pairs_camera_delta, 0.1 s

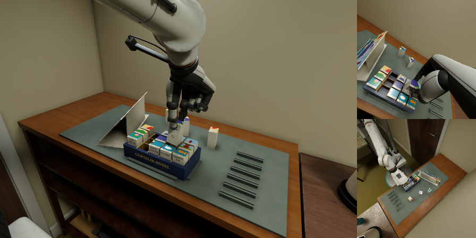R -2 4 579, -17 88 45, 46 -34 82, 12, tips 21 43 176, 22 90 178, 10 64 90, -15 60 80, -31 60 72. Base. Camera 436, 5 -89 -46

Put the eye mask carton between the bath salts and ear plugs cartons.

position x=-1 y=+17 z=+8 rotation rx=+0.5 ry=-0.1 rz=+0.3 grip=-12 thumb thumb_x=+0 thumb_y=+8 thumb_z=-2 index index_x=+1 index_y=-9 index_z=-2 middle middle_x=+0 middle_y=-1 middle_z=+0 ring ring_x=+0 ring_y=+0 ring_z=+0 little little_x=+1 little_y=+0 little_z=+0 | base forward=+0 left=+0 turn_left=+0.0
